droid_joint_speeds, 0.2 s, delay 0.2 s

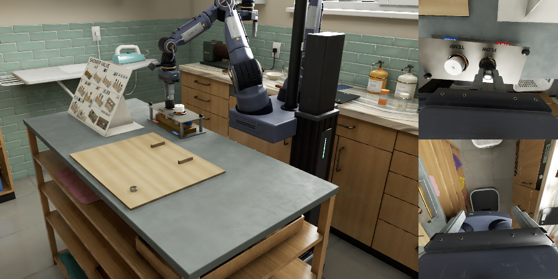R joints -42 10 -3 90 -15 92 39, 348 -81 366, 0 0 -100, 0 -100 0, 110. L joints -34 51 -98 113 48 62 8, 341 403 130, 0 0 -100, 100 -7 0, 21. Torso joints 562. Base. Camera -947 1272 563, 70 -60 -38, -65 -76 1

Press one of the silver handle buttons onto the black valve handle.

[0.00, 0.00, 0.00, 0.00, 0.00, 0.00, 0.00, 0.00, 0.05, 0.01, 0.08, 0.02, 0.05, -0.07, -0.02, 0.90, 0.000, 0.000, 0.000, 0.00]
